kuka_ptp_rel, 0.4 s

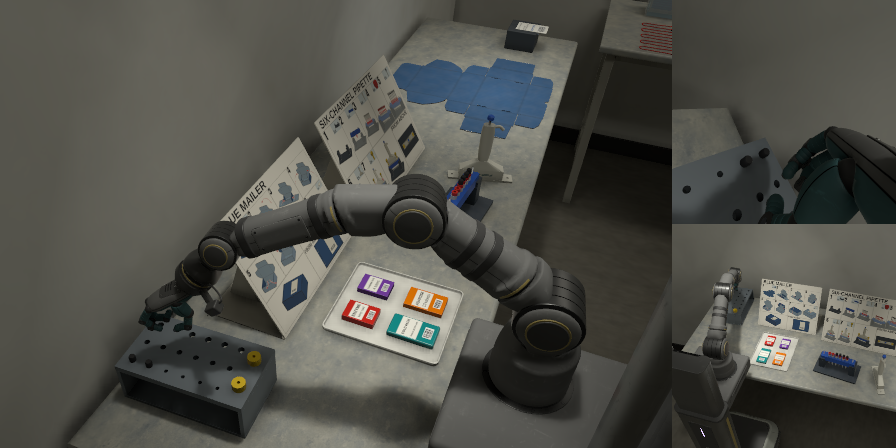R joints -7 49 9 67 4 27 -17, 654 174 150, 2 1 -100, 90 43 2, 10, tips 14 24 90, 14 56 92, 5 37 62. Torso joints 573. Base. Camera 104 736 991, 30 -72 -63, -92 -40 2

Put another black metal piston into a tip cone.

PTP_REL {A1 -2.91, A2 9.85, A3 -0.50, A4 -12.29, A5 -0.61, A6 2.40, A7 0.84}
GRIP(10.1)
